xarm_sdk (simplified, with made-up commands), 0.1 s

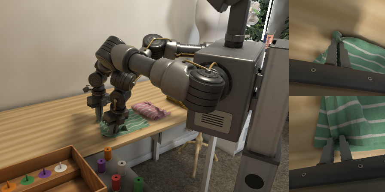R 497 105 801, 27 -9 -96, -30 -95 0, 14. L 627 41 808, 0 1 -100, -27 -96 0, 4. Base. Camera -92 891 1392, 44 -81 -39, -87 -49 4
right.set_servo_cartesian([497.1, 104.9, 801.3, -180.0, -16.6, -17.5])
right.set_gripper_position(106)
left.set_servo_cartesian([626.5, 41.3, 808.4, -179.7, 0.2, -15.8])
left.set_gripper_position(29)
base.move(0.0, 0.0, 0.0)

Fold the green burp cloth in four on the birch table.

right.set_servo_cartesian([497.5, 105.3, 802.0, -179.6, -16.1, -17.5])
right.set_gripper_position(189)
left.set_servo_cartesian([626.5, 41.4, 808.0, -179.8, 0.2, -15.8])
left.set_gripper_position(47)
